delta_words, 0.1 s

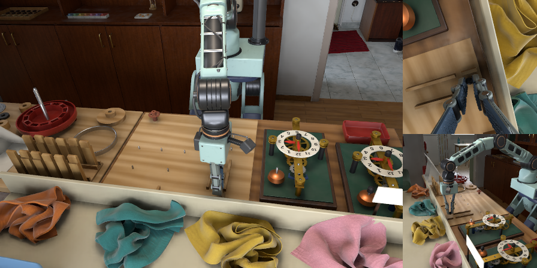R 6 615 570, 0 100 0, -24 0 -97, 13. Base. Camera 681, -4 61 79, 100 6 0

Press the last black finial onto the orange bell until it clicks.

R right 31 up 30 away 10 cw 6 close 13 B500500500
